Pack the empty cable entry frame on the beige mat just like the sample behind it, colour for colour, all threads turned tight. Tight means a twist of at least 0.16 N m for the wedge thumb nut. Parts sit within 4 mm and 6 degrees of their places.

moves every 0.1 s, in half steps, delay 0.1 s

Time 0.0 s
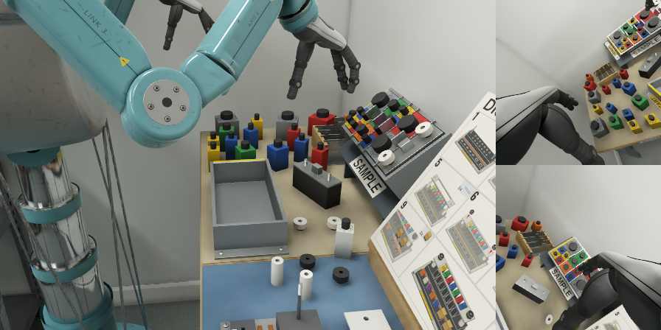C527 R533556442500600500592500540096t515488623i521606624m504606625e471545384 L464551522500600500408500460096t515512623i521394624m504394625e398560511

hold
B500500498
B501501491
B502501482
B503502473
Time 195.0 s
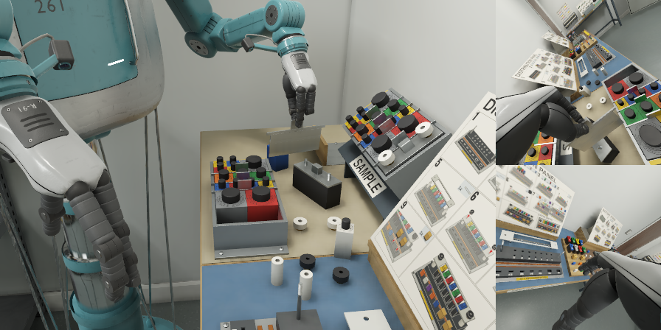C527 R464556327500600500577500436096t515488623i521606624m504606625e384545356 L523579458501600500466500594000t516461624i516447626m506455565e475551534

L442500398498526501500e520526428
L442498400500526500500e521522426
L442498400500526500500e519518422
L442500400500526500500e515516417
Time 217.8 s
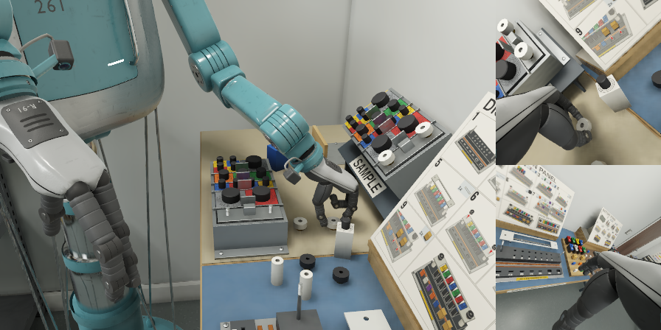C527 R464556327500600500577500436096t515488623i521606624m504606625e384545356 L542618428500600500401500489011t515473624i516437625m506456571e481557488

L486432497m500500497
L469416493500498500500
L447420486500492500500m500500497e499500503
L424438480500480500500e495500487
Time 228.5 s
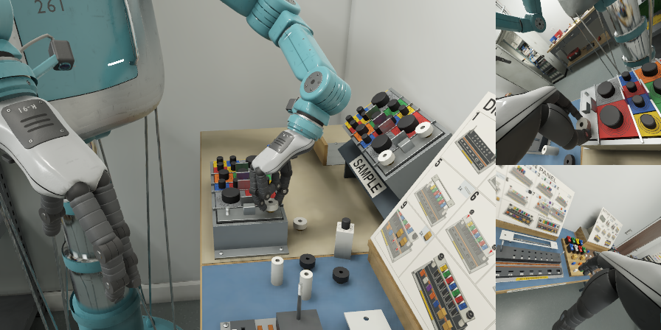C527 R464556327500600500577500436096t515488623i521606624m504606625e384545356 L510602419500600499581501558010t516471624i515435625m507455563e513531495

L500498500500496500500t499492498i501508498
L500494500500490500500t499500500i500501500
L500490500502468499500t500501500i500499500
L502484499502432499500t500501500i500499500
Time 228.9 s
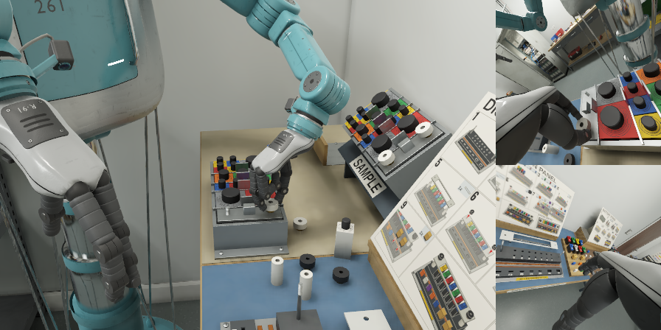C527 R464556327500600500577500436096t515488623i521606624m504606625e384545356 L510602419500600499579501561011t515471624i515435625m507455563e513531496

L500486500500410500500t501502500i500498500
L498492501498406501500e482516569
L496500501499408503500m500500501e460544558
L498500501500410500500t500501500i500499500m500501505
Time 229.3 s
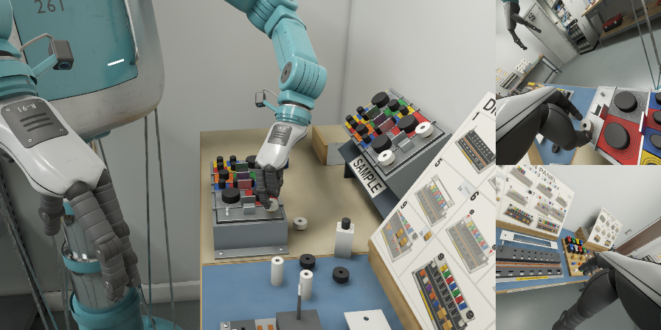C527 R464556327500600500577500436096t515488623i521606624m504606625e384545356 L510600419500600500535500594014t516473624i515432625m507455563e512531508

L500500500500410500500t499502500i500499500m500501506
L502500499499404498500m499500506e435562510
L502502499499400498500m499499504
L502500499499396498500m499499503
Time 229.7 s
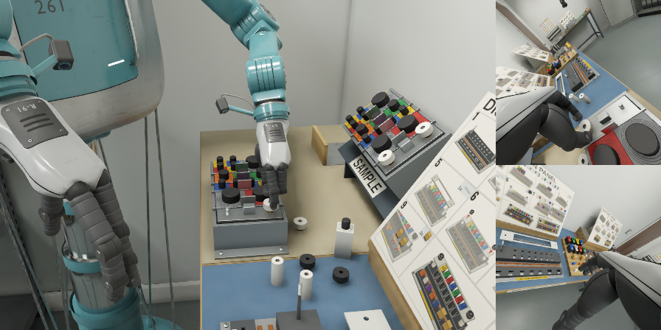C527 R464556327500600500577500436096t515488623i521606624m504606625e384545356 L510600419500600500462500592017t515475624i515431626m506456569e497546514

L502500499500396500500m500500502
L500502500502398499500m500500502
L501502502502398499500m500500502e428544418
L498502501502398499500m500500502
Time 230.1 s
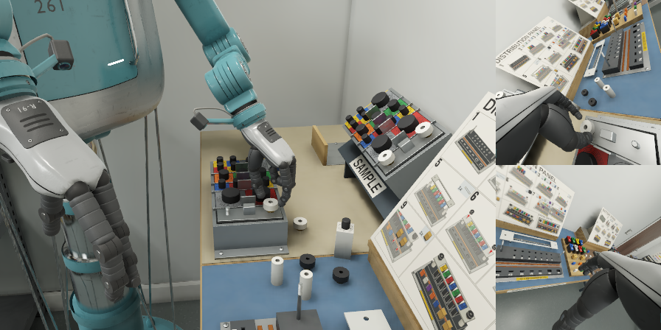C527 R464556327500600500577500436096t515488623i521606624m504606625e384545356 L510599419500600499414500551017t515476624i515431626m506456571e485556506

L498502501502398499500
L497502499504398500500m500500501e449504395
L497502499504402500500m500501501
L495512498503424501500
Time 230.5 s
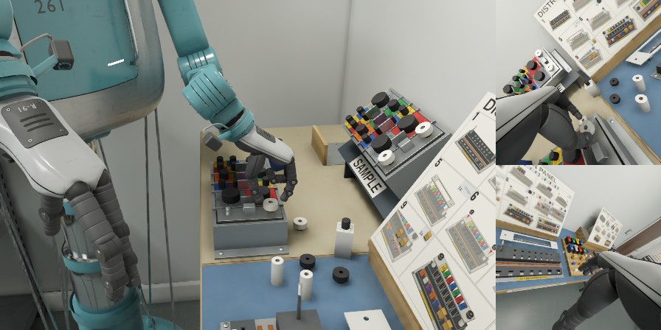C527 R464556327500600500577500436096t515488623i521606624m504606625e384545356 L511600419500600499404500471017t515476624i515431626m506456573e470559482

L495520498502450499500m500500501e490490450
L498514501502474499500e504492477
L500506500
hold
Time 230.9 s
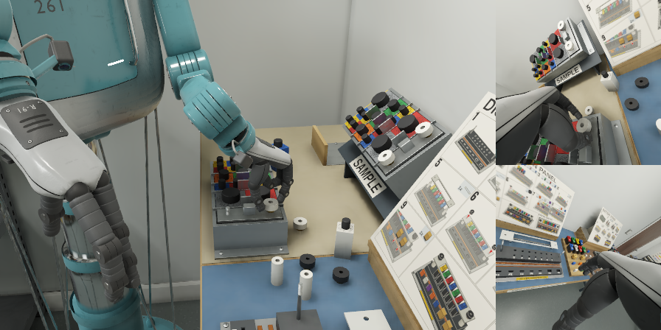C527 R464556327500600500577500436096t515488623i521606624m504606625e384545356 L510602419501600500419501442017t515476624i515431626m506457574e469558475

hold
hold
hold
Lt500496501i500506500
hold
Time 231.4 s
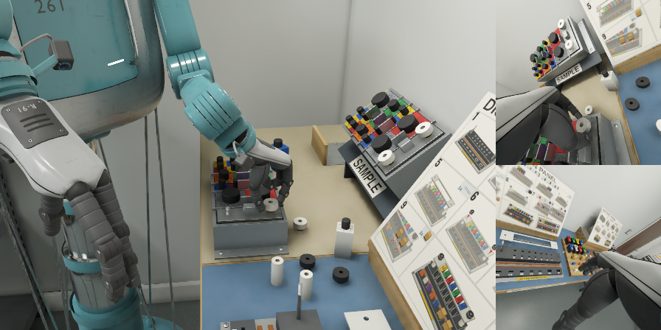C527 R464556327500600500577500436096t515488623i521606624m504606625e384545356 L510602419500600500419500442016t515475624i515432626m506456574e469558475

Lt500496500i500506500
Lt500494500i500501500
Lt500495498i501506498
Lt501489497i502512496m500500497
Lt501483495i503519494
Lt501483495m500500497
L500498500500524500500m500500497
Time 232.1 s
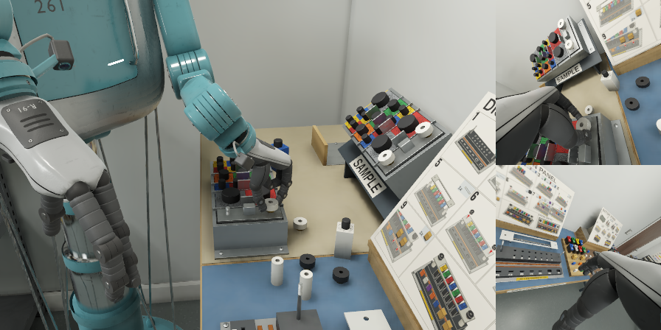C527 R464556327500600500577500436096t515488623i521606624m504606625e384545356 L510603419500600500419500442010t515471624i516436625m506456572e469558475

L500500500500566500500m500500497
L503500501500596500500m500500497
L501500502498606501500m500500497e552500607
L500500500498608501500
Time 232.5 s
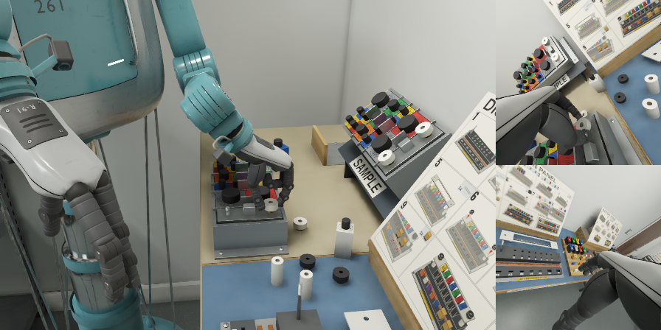C527 R464556327500600500577500436096t515488623i521606624m504606625e384545356 L510603419500600500401501488010t516471624i516436625m506456568e476560492

L500500500500608500500m500500497
L500500500500608500500e577458588
L500500500501608502500m500500497
L500500500499610503500
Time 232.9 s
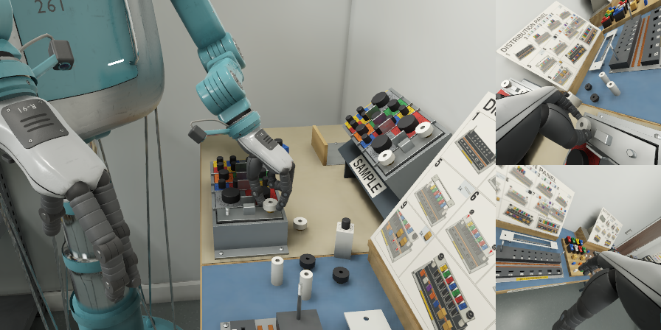C527 R464556327500600500577500436096t515488623i521606624m504606625e384545356 L510603419501600500415501553010t516471624i516436626m506456566e486555506

L500500500499610503500
L501500502499604503500m500499498
L501500502499594503500
L503500501501588502500
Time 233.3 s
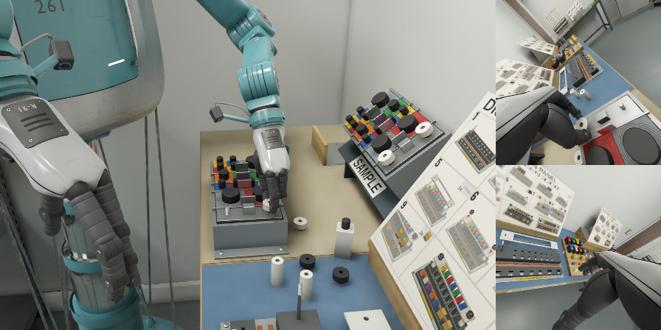C527 R464556327500600500577500436096t515488623i521606624m504606625e384545356 L510603419500600500486500599010t515471624i515436626m506455563e507537513

L503500501501584502500
L504500500501582502500e531468452
L503500501500588500500
L502500499500598500500
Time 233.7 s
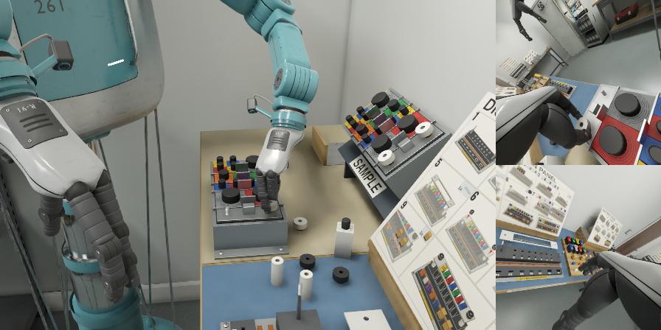C527 R464556327500600500577500436096t515488623i521606624m504606625e384545356 L510603419500600500538500593010t516471624i516436626m506455562e513531507

L499500498499586503500
L499498498499548503500
L499498498500516500500
hold
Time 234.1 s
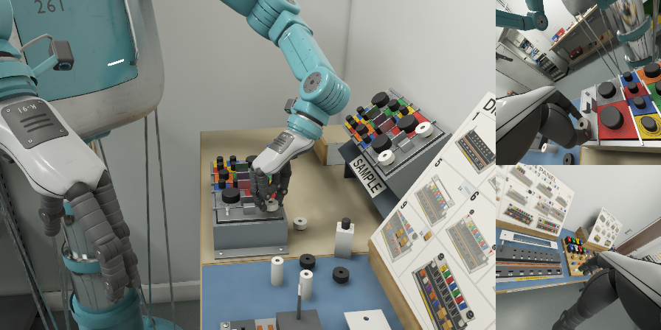C527 R464556327500600500577500436096t515488623i521606624m504606625e384545356 L510603419499600499581501559011t516471624i516436626m506455562e513531495

hold
L500496500500494500500t500491497i501510497
L500492500500482500500t500499500i500501500
L502486499502450499500t500501500i500499500
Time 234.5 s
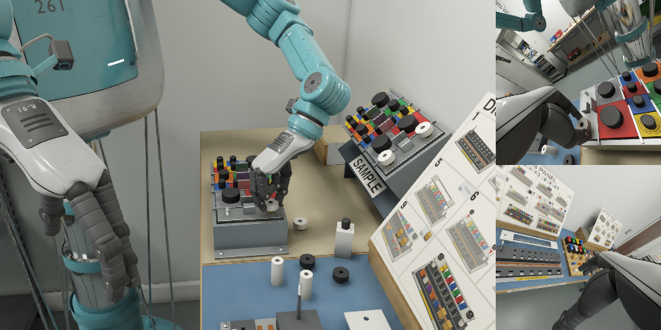C527 R464556327500600500577500436096t515488623i521606624m504606625e384545356 L510602419500600500579501561011t516472624i515436626m506455562e513531496

L502484499502418499500t500501500i500498500
L499488503500408500500t500502500i500498500e488508575
L497496503498410501500i500498500e468534566
L498500501498410501500t500503500i500497500m500500501
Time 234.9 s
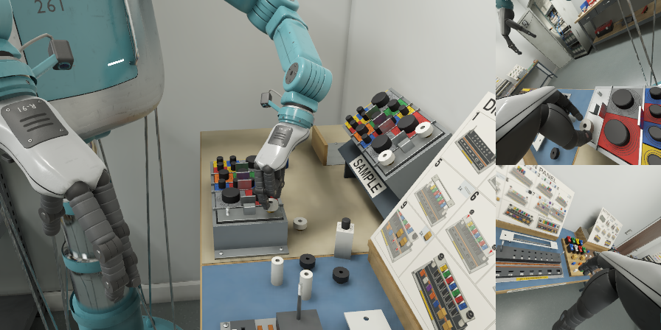C527 R464556327500600500577500436096t515488623i521606624m504606625e384545356 L510600419500600501543499590014t515473624i515433626m506455562e513530507

L500502500500410500500m500501505e453546535
L502500499500408500500m500501506
L502500499499404498500m500500506
L502500499499400498500m500500506
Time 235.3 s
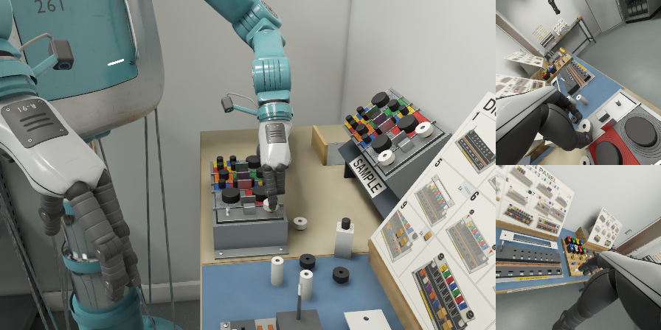C527 R464556327500600500577500436096t515488623i521606624m504606625e384545356 L510600419499600500472500596018t515476624i515430626m506456567e500544515

L502502499502396499500m500500502
L500502500502396499500m500500502
L498502501502398499500m500500502
L498502501502398499500e431540415
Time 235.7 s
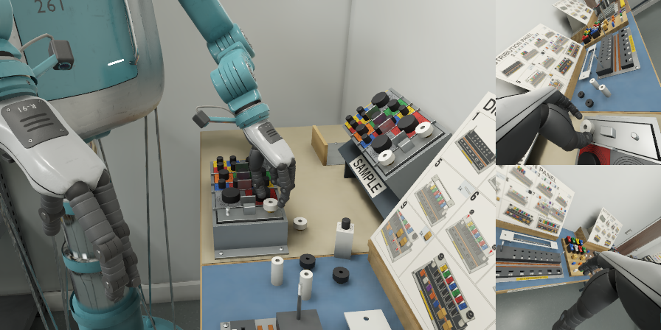C527 R464556327500600500577500436096t515488623i521606624m504606625e384545356 L510600419500600499415500552018t515476624i515430626m507456571e483556504

L498502501502398499500m500500502
L497500499502398499500m500500502
L497502499504398500500
L495506498504410500500e465490404
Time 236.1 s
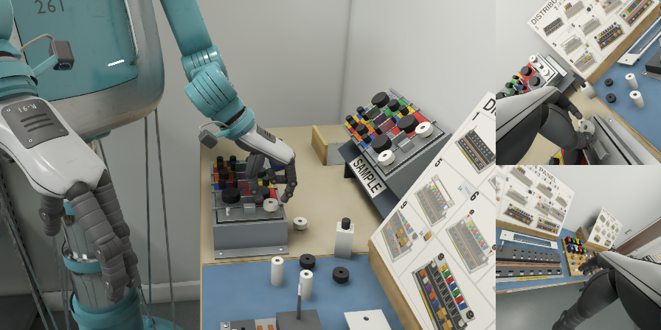C527 R464556327500600500577500436096t515488623i521606624m504606625e384545356 L511600420500600498400500490018t515476624i515430626m507456573e474560490

L495516498502434499500
L497518499502460499500e498488460
L498512501
L499502498500496500500
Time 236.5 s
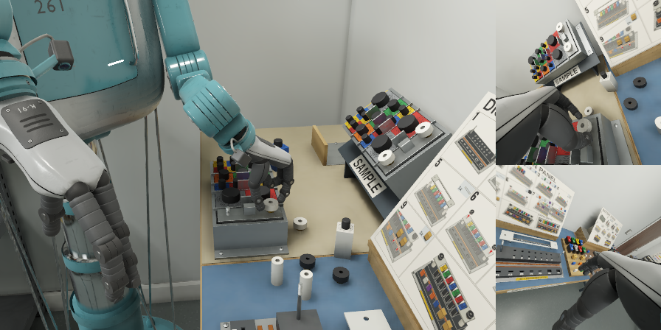C527 R464556327500600500577500436096t515488623i521606624m504606625e384545356 L510602419500600500418500443018t515476624i515430626m507456574e469558476

hold
hold
Lt500495500i500507500
hold
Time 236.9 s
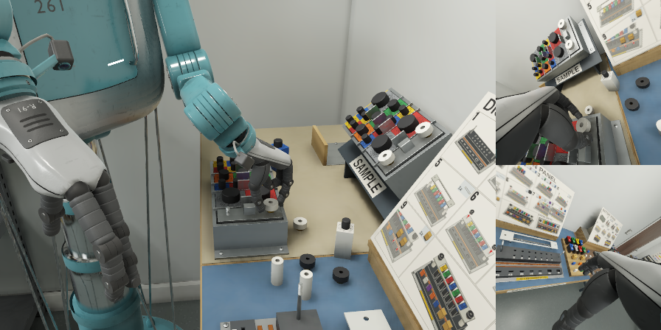C527 R464556327500600500577500436096t515488623i521606624m504606625e384545356 L510602419501600500419500442017t515476624i515430626m507456574e469558475

Lt500495500i500507500
Lt500498500i500502499
Lt500494499i501509498
Lt501488496i502515495m500500497
Lt501483495i503520494
Lm500500497
L500500500500520500500t501483495i503519494m500500497
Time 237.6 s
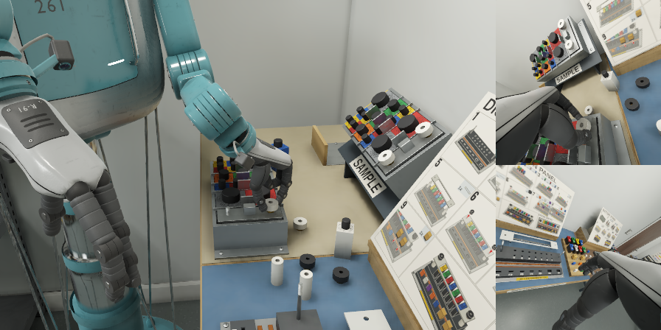C527 R464556327500600500577500436096t515488623i521606624m504606625e384545356 L510603419501600500419500442010t516471624i515436626m507456571e469558475

L500500500500560500500m500500497
L501500502500594500500m500500497
L501500502500606500500e552500607
L501502502500608500500m500500497
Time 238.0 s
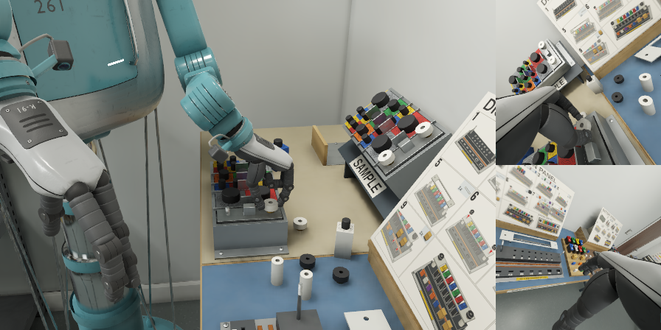C527 R464556327500600500577500436096t515488623i521606624m504606625e384545356 L510602419501600500400501495010t516472624i515437626m507456568e475560491

L500502500501608502500
L501500502501610502500e578460590
L501500502500610500500t500483495m500500497
L501502502498608501500
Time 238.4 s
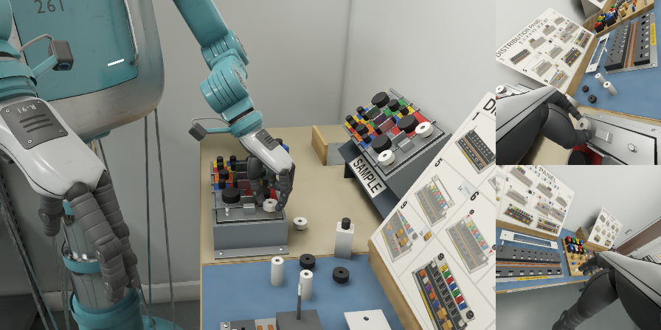C527 R464556327500600500577500436096t515488623i521606624m504606625e384545356 L510603419501600500427500568010t516472624i515437626m507456565e490552509

L499502503499608503500
L501502502501604502500
L503502501501596502500
L503502501501588502500
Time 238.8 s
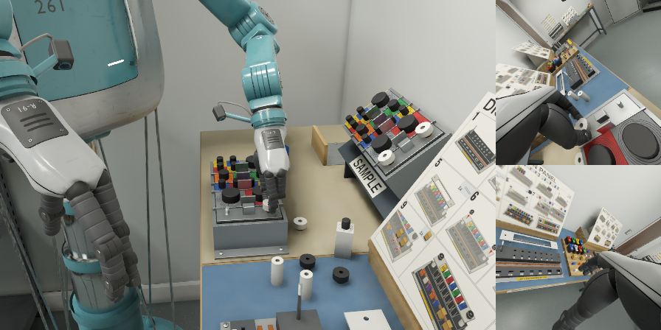C527 R464556327500600500577500436096t515488623i521606624m504606625e384545356 L510603419501600500484500599010t515472624i515437626m507456563e503541514

L504502500499584503500e550444464
L505502502501584502500
L506502500500588500500
L504502499501596502500
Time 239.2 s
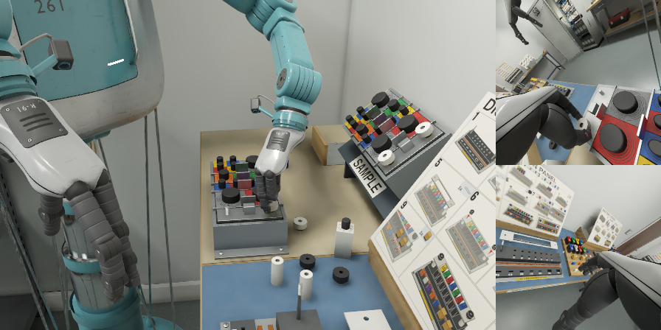C527 R464556327500600500577500436096t515488623i521606624m504606625e384545356 L510603419500600500544500590010t516472624i515436626m507456563e513530507

L502500499499588503500
L502500499498552501500
L502500499500518500500
hold
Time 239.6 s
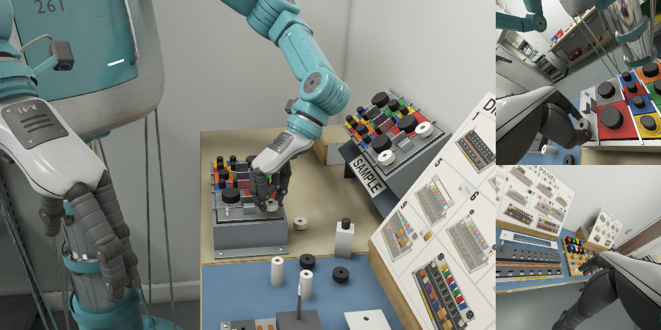C527 R464556327500600500577500436096t515488623i521606624m504606625e384545356 L510603419499600499581501559010t516472624i515437626m507456563e513530495

hold
L502496499502494499500t500489497i502511497
L502492499502482499500t500498500i500502500
L502488499500450500500t500501500i500499500
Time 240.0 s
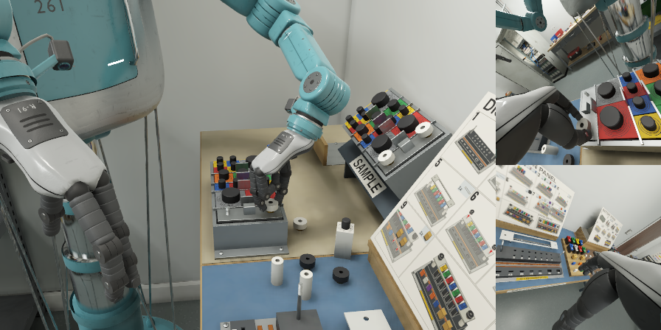C527 R464556327500600500577500436096t515488623i521606624m504606625e384545356 L510602419500600500579500561011t516472624i515436626m507456563e513530495

L502484499499418498500t501502500i500499500
L498488501500406500500i500499499e488508575
L498494501498410501500t500503500i500499500e467534564
L498500501500412500500t500503500i500496500
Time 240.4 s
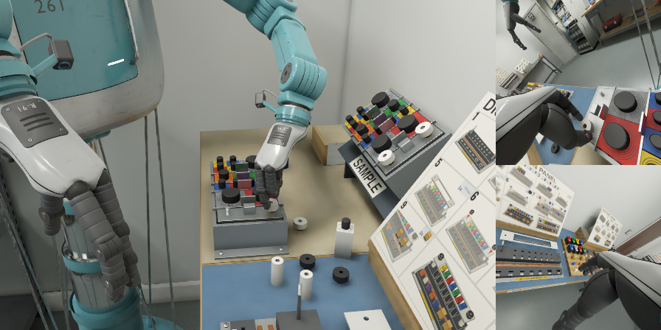C527 R464556327500600500577500436096t515488623i521606624m504606625e384545356 L510600419500600500535500594014t516474624i515434626m507456563e513530507

L500500500500412500500i500496500m500501504
L502500499500408500500t499501500m500500506e445556519
L502500499500402500500m500501507
L502500499499398498500m499500506
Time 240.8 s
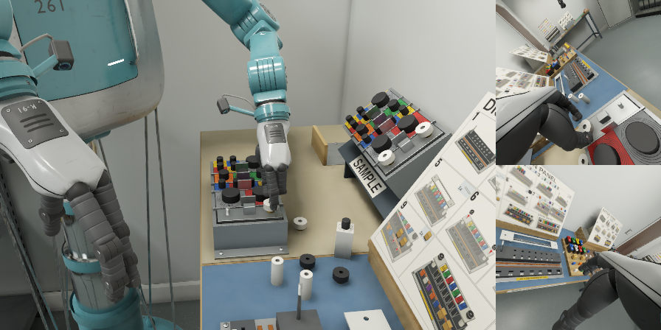C527 R464556327500600500577500436096t515488623i521606624m504606625e384545356 L510600419499600500472500596018t516476624i515430626m507456568e504540514

L502500499499398498500i500501500m499500502
L500502500501398497500m500500502
L498502501502396499500m500500502
L498502501502396499500e430538413
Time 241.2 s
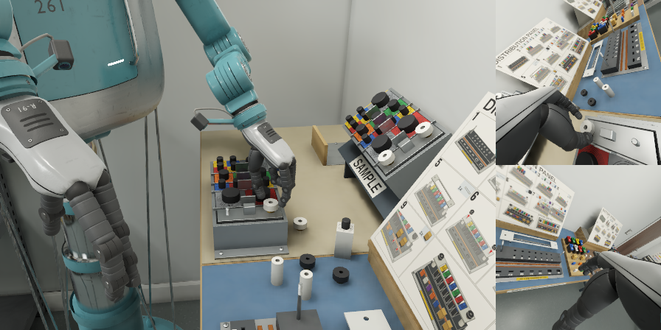C527 R464556327500600500577500436096t515488623i521606624m504606625e384545356 L510600419500600499410500544017t515476625i515430626m506457572e483557504

L497502499502398499500m500499502
L499502498502398499500
L497502499503398501500
L495506498504410500500e466492406
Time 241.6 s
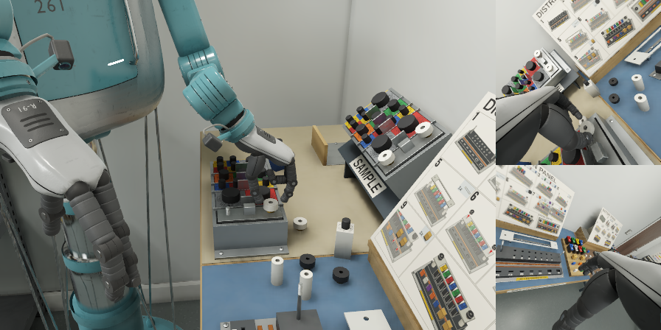C527 R464556327500600500577500436096t515488623i521606624m504606625e384545356 L511600420500600499402500480018t515476625i515431626m506456574e474560490

L495514498504436500500
L497518499502462499500e496488463
L498512501500482500500e502492484
hold
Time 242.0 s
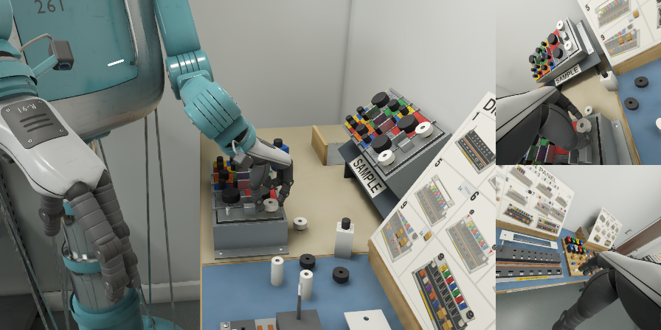C527 R464556327500600500577500436096t515488623i521606624m504606625e384545356 L510603419500600500418500442018t515476625i515431626m506456574e469558475

L499500498
hold
hold
Lt500497500i500504500
Lt500495500i500507500
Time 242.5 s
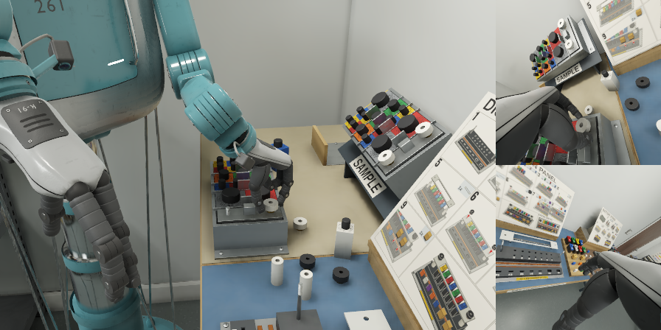C527 R464556327500600500577500436096t515488623i521606624m504606625e384545356 L510603419500600500419500442018t515476625i515431626m506456574e469558475

Lt500495500
Lt500495500i500502499
Lt500498499i501506498
Lt500492498i501512497m500500498
Lt501486496i503518495m500500497
